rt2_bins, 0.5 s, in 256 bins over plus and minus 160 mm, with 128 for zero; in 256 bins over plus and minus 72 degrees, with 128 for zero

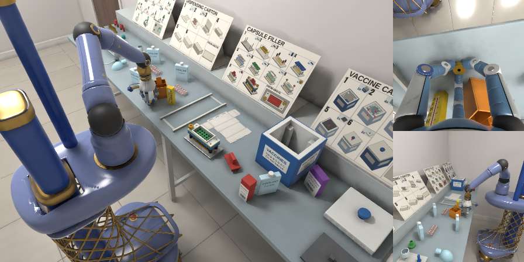R 392 356 22, 1 1 -100, 61 79 1, 17, tips 0 -15 146, 15 8 145, -15 9 146. Base. Camera -102 -710 906, 44 57 -69, 79 -61 0

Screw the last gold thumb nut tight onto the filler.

0 133 114 185 134 116 127 250 128 128 128 127 130 129 128 128 128 128 128 128
